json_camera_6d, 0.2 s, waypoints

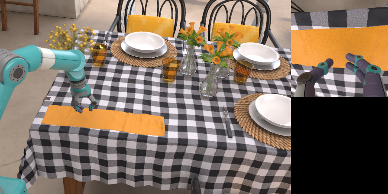R -231 44 1283, 8 73 68, -100 2 10, 22, tips 0 -19 122, 10 18 123, -10 18 123. Camera 1628, 7 -80 -59
{"arm": {"position": [-0.231, 0.044, 1.283], "rotation": [-0.059, 0.683, -0.728, -0.995, 0.015, 0.095], "gripper": 0.022, "thumb": [0.000, -0.019, 0.122], "index": [0.010, 0.018, 0.123], "middle": [-0.010, 0.018, 0.123]}}

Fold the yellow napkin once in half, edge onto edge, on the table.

{"arm": {"position": [-0.285, 0.039, 1.287], "rotation": [-0.053, 0.653, -0.755, -0.998, -0.023, 0.051], "gripper": 0.022, "thumb": [0.000, -0.019, 0.122], "index": [0.010, 0.018, 0.123], "middle": [-0.010, 0.017, 0.123]}}
